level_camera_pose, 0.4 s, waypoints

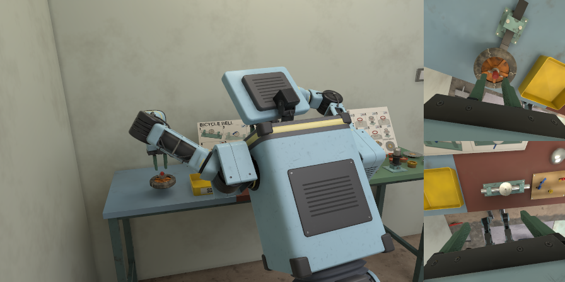R 232 421 1374, 0 100 0, 95 0 31, 110. L -261 529 1335, 0 100 1, 93 0 36, 34. Base. Camera 669, -1 29 96, 100 4 0
R558605593500600500595500531110 L435632584500600501593500536034 B500500500

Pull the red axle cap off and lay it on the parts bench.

L435638584500600501593500536034
